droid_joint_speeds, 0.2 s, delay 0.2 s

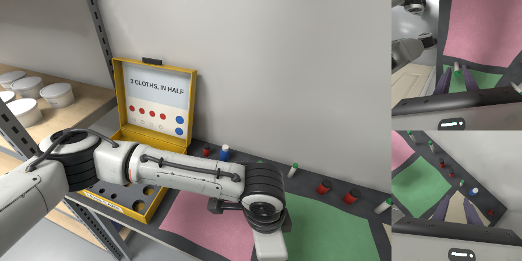R joints 131 119 -115 114 -95 84 -18, 345 -525 155, 40 12 -91, 28 -96 0, 44. L joints 74 -2 -94 97 71 -74 10, 318 -153 47, 0 -26 -97, 100 1 0, 35. Torso joints 373. Base. Head 3 41. Camera 154 4 550, 75 4 -66, 5 -100 0

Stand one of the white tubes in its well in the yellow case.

[0.00, 0.00, 0.00, 0.00, 0.00, 0.00, 0.00, 0.66, 0.00, 0.00, 0.00, 0.00, 0.00, 0.00, 0.00, 0.76, 0.000, 0.000, 0.000, 0.00, 0.00, 0.00]
